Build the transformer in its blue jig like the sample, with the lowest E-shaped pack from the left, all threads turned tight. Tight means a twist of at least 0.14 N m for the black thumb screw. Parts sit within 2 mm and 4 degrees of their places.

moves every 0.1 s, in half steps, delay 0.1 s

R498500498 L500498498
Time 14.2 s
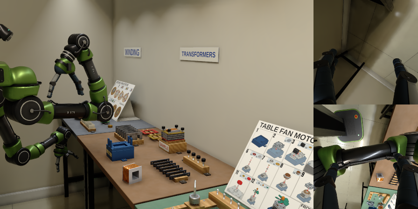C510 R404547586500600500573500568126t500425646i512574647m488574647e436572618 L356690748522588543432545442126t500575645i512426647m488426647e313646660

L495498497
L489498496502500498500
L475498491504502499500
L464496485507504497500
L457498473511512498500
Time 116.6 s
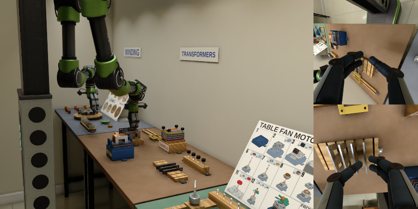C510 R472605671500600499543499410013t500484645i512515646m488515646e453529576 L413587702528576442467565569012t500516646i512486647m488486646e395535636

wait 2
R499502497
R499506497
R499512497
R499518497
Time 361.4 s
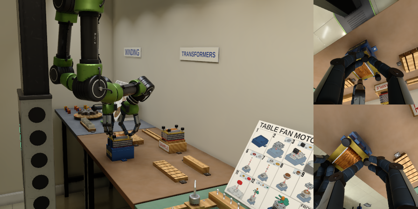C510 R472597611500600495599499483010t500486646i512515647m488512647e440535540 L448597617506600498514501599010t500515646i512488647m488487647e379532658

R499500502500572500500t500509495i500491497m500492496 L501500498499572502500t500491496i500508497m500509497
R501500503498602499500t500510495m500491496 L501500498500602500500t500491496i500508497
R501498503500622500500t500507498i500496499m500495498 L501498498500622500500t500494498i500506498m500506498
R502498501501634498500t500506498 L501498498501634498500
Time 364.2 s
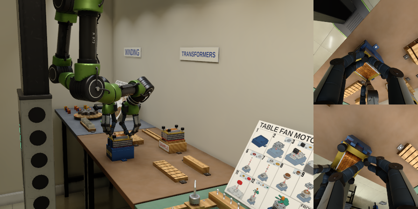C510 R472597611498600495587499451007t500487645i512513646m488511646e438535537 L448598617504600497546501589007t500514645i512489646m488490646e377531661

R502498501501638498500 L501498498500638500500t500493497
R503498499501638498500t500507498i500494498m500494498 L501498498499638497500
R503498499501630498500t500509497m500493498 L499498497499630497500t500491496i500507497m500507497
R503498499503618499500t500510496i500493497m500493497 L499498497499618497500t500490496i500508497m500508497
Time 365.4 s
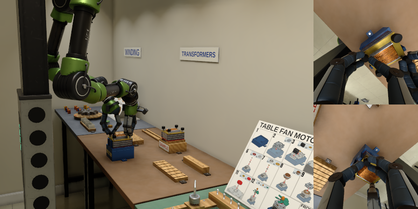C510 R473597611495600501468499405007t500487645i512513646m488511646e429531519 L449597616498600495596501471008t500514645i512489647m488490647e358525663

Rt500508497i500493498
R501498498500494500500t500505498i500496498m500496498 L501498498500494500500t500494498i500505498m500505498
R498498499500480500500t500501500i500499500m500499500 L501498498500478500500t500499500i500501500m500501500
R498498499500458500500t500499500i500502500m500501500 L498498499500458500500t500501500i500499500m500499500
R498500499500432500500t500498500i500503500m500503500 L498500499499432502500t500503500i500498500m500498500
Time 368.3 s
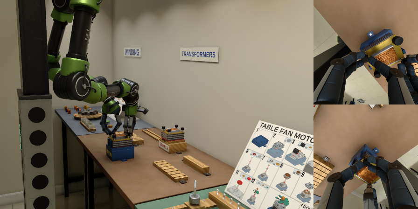C510 R473597611494600500474499404008t500486644i512513646m488512646e429531520 L449598616498600496597501477007t500514645i512490646m488489647e358525663

R497500501500420500500t500498500m500502500 L498500499499420502500t500503500i500497500m500497500
R497500501500396500500 L500500500500394500500t500502500
R497500501502376501500m500501500 L501500503501376498500t500502500
R497498501502366501500 L501500503502364496500
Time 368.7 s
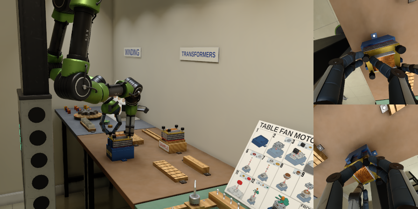C510 R473597611495600498510498401013t500484645i512515646m488513647e429532524 L448598616498600494599503514013t500517645i512487646m488486647e363526667

R497498501502360501500 L501498503502360496500
R496498500501364503500 L500498500501364498500t500499500i500498500m500498500
R496498498501372503500t500500501i500499500m500498500 L498498499502372501500i500501500m500503499
R496498498499392502500t500503501i500496500m500495500 L496498498502392501500t500496500i500504500m500506499
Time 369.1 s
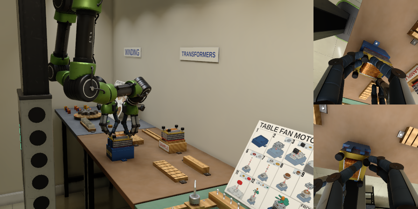C510 R472597611498600495577498436013t500484645i512515646m488514647e435534534 L448598617504600495561501579015t500518645i512486646m488485647e373530664

R498498499499418502500m500499500 L496498498502418501500
R498498499499460502500t500505500i500501500m500501500 L496498498502458501500t500496500i500499500m500499500
R499498502500502500500t500501500i500499500m500499500 L501500498499500502500t500496501m500499500
R499500502498546499500t500504498i500495498m500494498 L500500500499546502500t500498499i500503499m500504499
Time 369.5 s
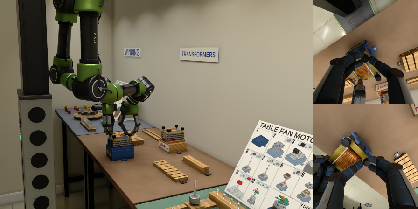C510 R472597611500600495598499483010t500486646i512514647m488513647e440535540 L448597617506600499514500599010t500515645i512488647m488487647e379532658

R500500500498580499500t500508496i500492497m500490497 L501500498499582502500t500495498i500508498m500508498
R500500500500608500500t500510495i500491497m500489496 L501500498500610500500t500491495i500512496m500510496
R502498501500626500500 L501500498500626500500m500508497
R502498501500636500500i500493498 L501498498501636498500t500492497i500508497m500506498
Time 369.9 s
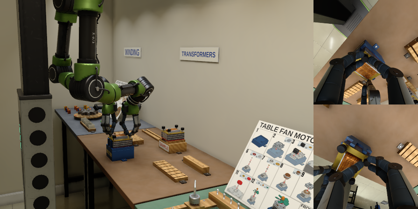C510 R473597611498600494586499449007t500487645i512512646m488512647e437534536 L448598617503600496549502587008t500514645i512488646m488489646e375531662

R502498501501640498500 L502498496501638498500t500494497i500507497m500505498
R503498499501634498500t500510496 L500498496499632497500i500506498m500504499
R501498498503622499500 L500498496498622499500t500492497i500507498m500505498
R501498498503602499500 L502498496499604497500t500491496i500507497m500505498
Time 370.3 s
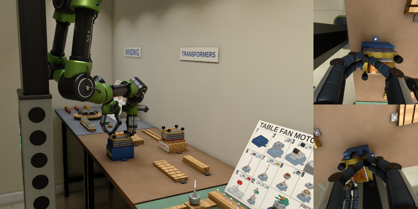C510 R473597611495600496524497403007t500487645i512512646m488511647e430532526 L448598616499600495596502528008t500515645i512489646m488489646e366527667

R501498498504580497500t500508497i500495498m500492497 L503498495497582496500m500506498
Rt500504499i500497499m500496499 Lt500495498i500502499m500503499
R500498500503508499500t500501500i500499500m500499500 L501498498499506497500t500501500i500500501m500501500
R498500499500466500500t500499500i500501500m500501500 L498498499500464500500t500502500i500499500m500499500
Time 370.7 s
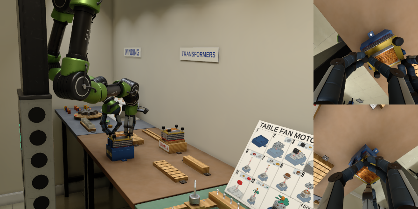C510 R473597611495600500474499404008t500486645i512512646m488512647e429531519 L449598616498600496597501476008t500514644i512490646m488488647e358525663

R497500501500430500500t500498500i500503500m500503500 L498500499499430502500t500503501i500498500m500498500
R497500501500404500500t500498499 L500500500500404500500t500502500
R497500501502384501500 L502500501501382498500
R496498500502370501500 L501500503501368498500
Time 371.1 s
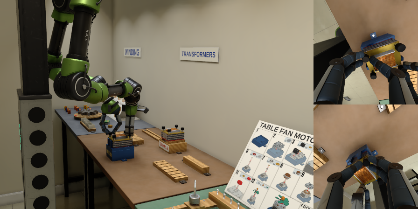C510 R473597611495600498504498400013t500484645i512514647m488514647e429532523 L448598616498600495600502507012t500517645i512488646m488487647e362526666

R497498501502362501500 L499498502501360498500
R497498501502360501500m500501499 L500498500501360498500i500497500m500498500
R497498501501368503500i500501500m500502500 L498498499503368499500t500498500
R496498498499382502500t500503501i500495500m500494500 L498498499503382499500t500497501i500504501m500506500
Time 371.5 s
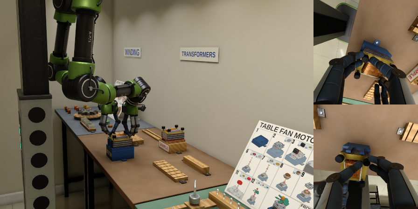C510 R473597611499600496578498438014t500484645i512515647m488515647e436534535 L448598617504600495559502580014t500518645i512486646m488485647e375530663

R496498498499408502500m500495500 L498498499502408501500i500504501m500506500
R498498499499442502500t500503501i500495500m500494500 L498498499502440501500t500497501i500501500m500506500
R498498499499486502500t500501500i500498499m500497499 L498500499501484503500t500495500i500499499m500501499
R500500500500528500500t500504498i500495498m500495498 L500500500501528503500t500497499i500505498m500505498
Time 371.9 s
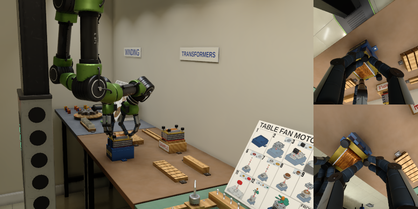C510 R472597611500600495598499481010t500486646i512513647m488513648e440535540 L448597617506600498516501599010t500515646i512487647m488488648e379532658

R499500502498568499500t500508496i500492496m500492496 L500500500499568502500t500494497i500510497m500508497
R499500502498598499500t500507497i500494497m500494497 L500500500500598500500t500494497m500508497
R499498502500620500500t500507497i500494498m500493497 L500498500500620500500t500493497
R500498500500634500500t500507497 L500498500501634498500t500492496i500510496m500507497
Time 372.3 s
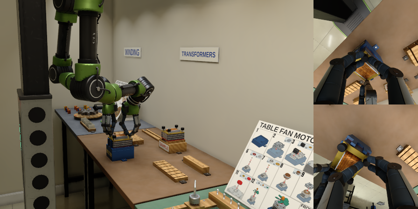C510 R473597611499600494589499454008t500486645i512512646m488512647e438535537 L448598617504600497542502591008t500514645i512488647m488490647e376531661

R502498501503640499500t500508497 L501498498501640498500t500491496
R502498501503636499500t500509497i500493498m500492497 L501498498499638497500i500510496m500508497
R501498498503626499500t500510496i500492497m500491497 L499498497499628497500
R501498498503612499500 L501498498499614497500t500490496m500507497
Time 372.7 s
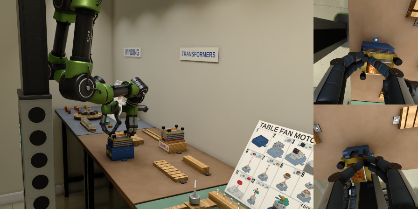C510 R473597611495600496532498405007t500487645i512511647m488512647e431533527 L448598616499600495594502535007t500514645i512489647m488491647e367527667

R501498498503590499500 L502498496497592496500t500490496i500508497
R500498500503566499500 L503498493497568496500i500505498m500509496
R500496500501540498500 L503498495497540496500i500503499
hold
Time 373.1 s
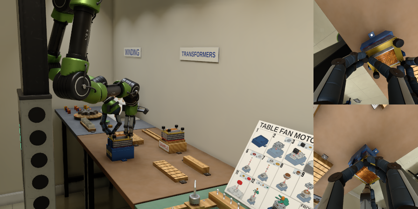C510 R473597611494600500476499403007t500487645i512511646m488511647e429531520 L448598617497600496598502480006t500514645i512492645m488489647e359525664

L502498496498508499500m500511496
hold
Lm500511495
hold
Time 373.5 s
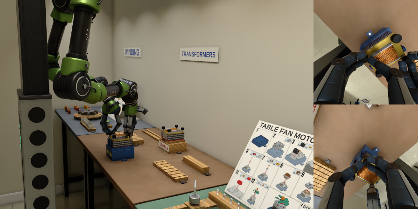C510 R473597611495600500468499405007t500487645i512511647m488511647e430531519 L449598616498600496596501471006t500513645i512491646m488488647e358525663

Li500504499
R500498500502490501500t500504499i500496499m500496499 L499498497498488499500t500496498i500502499m500505498
R498498499502474501500t500499500i500501500m500501500 L499498497498472499500t500501500i500499500m500500501
R498498499500450500500t500498500i500501500m500502500 L498500499500448500500t500502500i500498500m500499500
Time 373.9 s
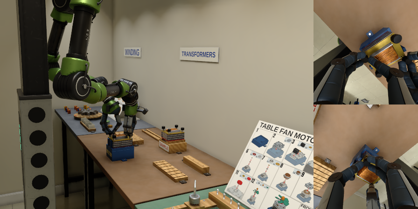C510 R473597611495600501471499404008t500486645i512512647m488512647e429531519 L449598616498600495596501473007t500514645i512491645m488488647e358525663

R498500499500424500500t500497500i500502500m500503500 L498500499499424502500t500503500i500497500m500497500
R497500501500402500500i500502500 L498500499500400500500i500496501
R497500501500382500500t500498500 L500500500501380498500i500497500
R497498501502368501500t500500499i500502500m500502500 L502500501501366498500t500501500
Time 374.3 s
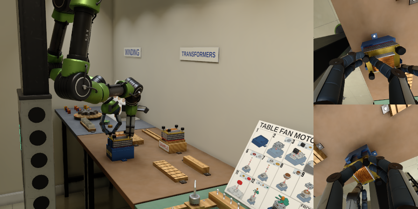C510 R473597611495600497523498403014t500483645i512515647m488515647e430532525 L448598616499600494597502526014t500517645i512488646m488485648e365526667

R497498501502360501500t500501500m500502499 L502500501501360498500
R497498501501362503500t500500501i500501499 L502496501501362498500i500499500m500499500
R496498498501368503500t500499501 L498498499503368499500t500499500i500498500m500498499
R497498496499386502500t500504500i500494500m500495500 L498498499502386501500t500497501i500500501m500507499
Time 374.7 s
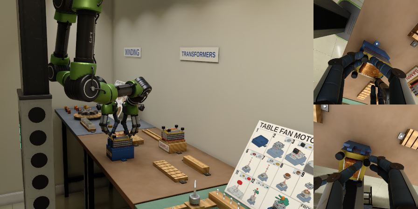C510 R472597611498600495580499439015t500483645i512516647m488516647e435534533 L448598617504600495558502581015t500518645i512486646m488484648e373530665

R497498496499410502500t500505500i500495500m500495500 L496498498502410501500i500498501m500507499
R497498496499446502500t500505500i500495500m500495500 L498498499502446501500t500496501
R498500499499488502500t500501500i500499500m500499500 L498498499502488501500t500495500m500499499
R498500499500532500500t500504498i500495498m500497499 L498500499501532503500t500494499
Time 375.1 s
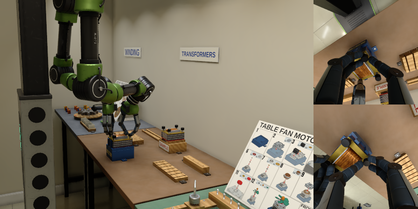C510 R472597611500600495599499483010t500486646i512513647m488513647e440535540 L448597617506600498514501599011t500514646i512485647m488488647e379532658

R499500502498572499500t500508496i500492497m500494497 L498500499499572502500t500497499i500502500m500504499
R500500500498602499500t500511495i500491496m500492496 L499500497500602500500t500495497i500505498m500508498
R500500500500622500500m500492497 L500498496500622500500t500491496i500508497m500511497
R500498500501634498500 L501498498500634500500t500489495i500508497m500511496
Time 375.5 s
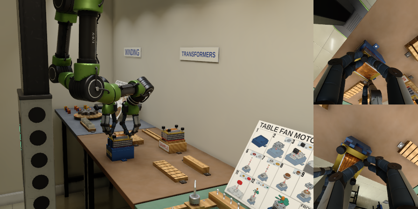C510 R473597611498600494584499446007t500487645i512512646m488512646e438535537 L448598617503600496552501586009t500513645i512486646m488488647e376531661

R503498499501640498500 L501498498500640500500i500506498
R503498499501636498500 L499498497499638497500
R501498498503626499500 L497498496499628497500
R501498498504610497500 L499498497497612496500
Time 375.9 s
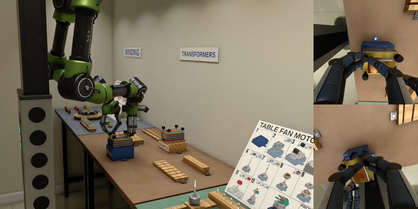C510 R473597611495600496521498402007t500487645i512511646m488512646e431533527 L449598616498600495597503525007t500513645i512487646m488490646e367527667

R501498498504588497500 L500498496497590496500
R501498498503560499500t500507497i500495498m500495498 L501498494497562496500t500493498i500501500m500506498
R500498500503518499500t500501500i500499500m500499500 L500500496499520497500t500499499i500499500m500502499
R498498499500478500500t500499500i500501500m500501500 L499500497498480499500t500501500i500498500m500500499
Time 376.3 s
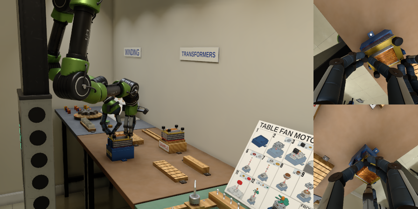C510 R473597611494600501473499404008t500487645i512512646m488512646e429531520 L449597616497600496597502477008t500513645i512489645m488488647e359525663

R497498501500440500500t500498500i500502500m500502500 L498500499498440499500t500503500i500497500m500499499
R497500501500412500500t500498500i500502500m500503500 L497500501498412499500t500503500i500496500m500498499
R497500501500388500500 L499500502501388498500m500498500
R496498500502372501500t500499500 L501500503501372498500t500501500
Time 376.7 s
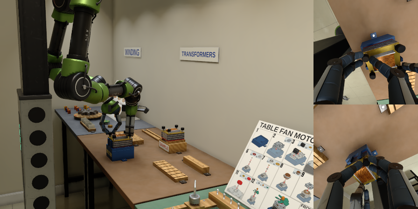C510 R473597611495600498507498400013t500484645i512514647m488514647e429531522 L448598616498600494599502511013t500517645i512486645m488486646e361526666

R497498501502364501500 L501500503501364498500t500501500i500501500
R497498501502360501500 L500498500501360498500
R497498501502366501500 L498498499503366499500i500501501m500498500
R496498498501376503500t500504500i500495500m500496500 L498498499503376499500t500496501i500500502m500504500
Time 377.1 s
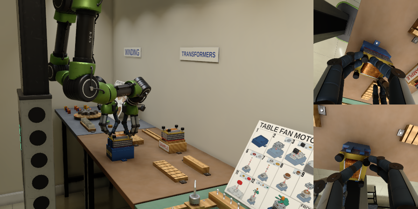C510 R473597611498600495575498434014t500483645i512515647m488515647e434534532 L448598617503600495564502577015t500518645i512486645m488485647e371529665

R496498498499400502500t500505500m500495500 L498498499502400501500t500496500i500502501m500505500
R498498499499430502500t500505500i500497500m500495500 L498498499502428501500t500495500i500504501m500505500
R498498499499472502500t500502499i500497499m500499499 L498498499501472503500t500494500i500499500m500500499
R498500499499514502500t500505497i500494497m500496498 L499500497499514502500t500499500i500501500m500503499
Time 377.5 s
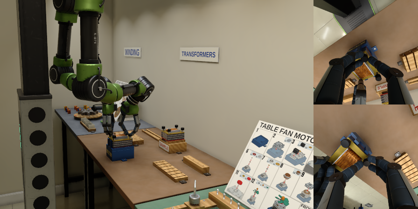C510 R472597611500600495598499482009t500486646i512513648m488513647e440535539 L448597617506600499515501599010t500514646i512487647m488487648e379532659

R500500500500558500500t500507496i500493496m500495497 L501500498499558502500t500496498i500505498m500506498
R500498500498590499500i500494497 L501500498500590500500t500493496i500509497m500510497
R500498500500616500500i500494498m500494498 L501500498500616500500i500508497m500507497
R502498501500630500500 L501498498500630500500
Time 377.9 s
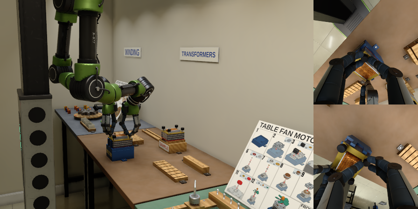C510 R473597611498600495583499444008t500487645i512512646m488512646e437534535 L448598617503600496553502585008t500513645i512487647m488489647e375531662

R502498501501638498500t500508497 L501498498499638497500m500506498
R502498501501638498500t500509497i500493498m500493498 L499498497499638497500t500491496
R501498498503630499500t500510496i500492497m500493497 L499498497499630497500t500490496i500508497m500507498
R501496498503618499500m500492497 L499498497499618497500m500507497
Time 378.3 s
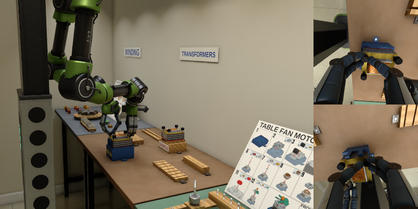C510 R473597611495600496528498404007t500487645i512511647m488512646e431533528 L448598616499600495595502531008t500514645i512488646m488489647e367528667

R501496498503598499500 L502498496499598497500
R500498500503574499500t500509497i500493498m500494498 L501498494497574496500t500491496i500504498m500507497
R500498500503534499500t500504499i500497499m500497499 L500498496497536496500t500496499i500501500m500504499
R500498500501494498500t500499500i500501500m500501500 L499498497498494499500t500501500i500499500m500501500
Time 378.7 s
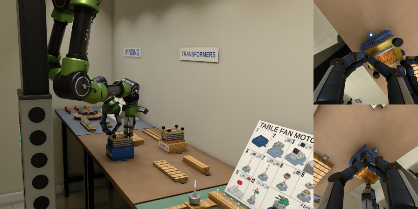C510 R473597611494600500475499403007t500487645i512511647m488512646e429531520 L449598616498600496598502478007t500513645i512490645m488488647e359525664

R498498499501454498500t500498500i500502500m500502500 L498500499497454501500t500502500i500497500m500499499
R497498501500422500500t500497500i500502500m500502500 L498500499499422502500t500503500i500496500m500498499
R497498501500396500500 L498500499500396500500t500503500
R497500501500378500500 L500500500501376498500i500498500m500498500
